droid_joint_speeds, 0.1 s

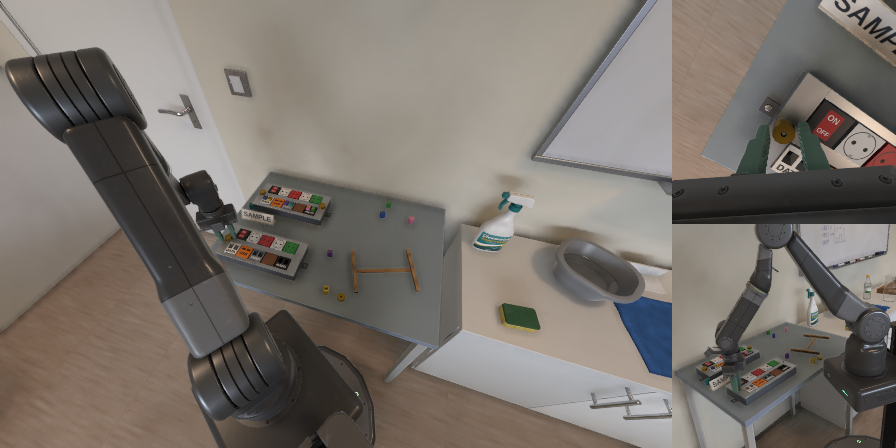R joints 9 50 92 0 38 -166, 524 -138 56, 0 0 -100, -38 -92 0, 30. Torso joints 480. Base. Head -43 50. Camera -112 -54 737, 47 -44 -76, -69 -73 0

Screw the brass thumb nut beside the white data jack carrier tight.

[0.00, 0.00, 0.00, 0.00, 0.00, 0.00, 0.85, 0.000, 0.000, 0.000, 0.00, 0.00, 0.00]
